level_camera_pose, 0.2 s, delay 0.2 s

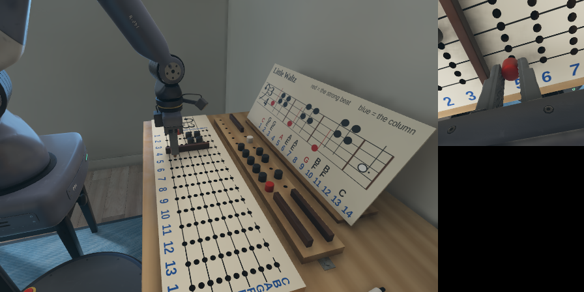R -125 343 572, 0 100 0, 27 0 -96, 20. Base. Camera 383, 1 50 86, 100 -1 0
R469586393500600500527500404020 B500500500

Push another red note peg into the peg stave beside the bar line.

R469587393500600500527500404000
